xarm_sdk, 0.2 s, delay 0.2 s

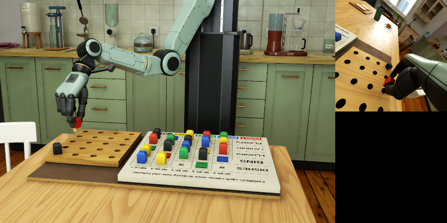R 638 -356 111, 2 0 -100, 99 -16 2, 8, tips 19 37 148, 21 76 150, 8 53 80, -13 49 71. Camera 1775 248 463, -94 -23 -25, -24 97 1
arm.set_servo_cartesian([637.5, -355.9, 110.5, 178.8, -0.1, 81.0])
arm.set_gripper_position(61)
arm.move_thumb(19.3, 36.7, 148.1)
arm.move_index(20.8, 75.6, 149.8)
arm.move_middle(8.3, 52.7, 80.0)
arm.move_ring(-13.3, 49.4, 71.1)

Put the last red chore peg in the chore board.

arm.set_servo_cartesian([661.4, -267.1, 121.0, 179.1, -0.3, 84.1])
arm.set_gripper_position(0)
arm.move_thumb(20.5, 50.5, 144.4)
arm.move_index(22.7, 62.0, 145.9)
arm.move_middle(8.3, 53.7, 76.0)
arm.move_ring(-13.3, 49.8, 68.9)
